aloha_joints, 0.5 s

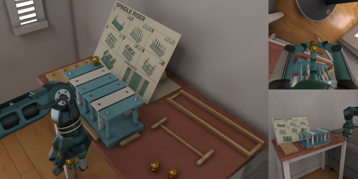R joints -32 -12 102 -24 -88 -96, 276 118 84, -17 22 -96, -59 76 28, 22, tips 0 -19 152, 18 10 152, -17 10 152. Torso joints 823. Base. Camera 371 -430 763, 12 78 -62, 99 -15 1
[-0.561, -0.202, 1.788, -0.417, -1.541, -1.673, 0.15, 0.000, -0.019, 0.152, 0.018, 0.010, 0.152, -0.017, 0.010, 0.152, 0.823, 0.000, 0.000, 0.000]

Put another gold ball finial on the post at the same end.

[-0.869, -0.011, 1.731, -0.396, -1.561, -1.961, 0.05, 0.000, -0.009, 0.148, 0.008, 0.001, 0.146, -0.007, 0.003, 0.147, 0.823, 0.000, 0.000, 0.000]
